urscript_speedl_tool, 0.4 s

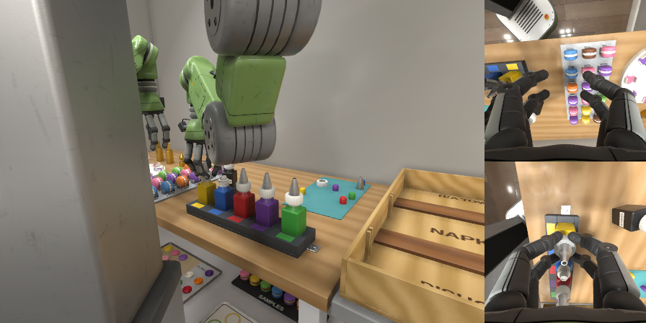R -110 196 656, -1 100 0, 59 0 81, 7, tips 20 -11 145, 18 12 145, -18 14 145, -18 -14 146. L -274 124 743, 0 100 0, -70 0 72, 52, tips 19 34 146, 18 -34 146, -18 -34 146, -18 34 146. Base. Camera 1170, -1 25 97, 100 4 0

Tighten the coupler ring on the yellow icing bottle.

speedl(in_tool([0.001, 0.000, -0.009, -0.01, 0.00, -0.78]), a=5) # right
rq_move(185) # right
set_thumb([-0.003, -0.033, 0.007]) # right
set_index([0.000, 0.043, 0.010]) # right
set_middle([0.000, 0.036, 0.010]) # right
set_ring([0.000, -0.039, 0.009]) # right
speedl(in_tool([0.000, 0.000, 0.000, 0.00, 0.00, 0.00]), a=5) # left
rq_move(147) # left
set_thumb([0.000, 0.000, 0.000]) # left
set_index([0.000, 0.000, 0.000]) # left
set_middle([0.000, 0.000, 0.000]) # left
set_ring([0.000, 0.000, 0.000]) # left
set_base([0.000, 0.000, 0.000])
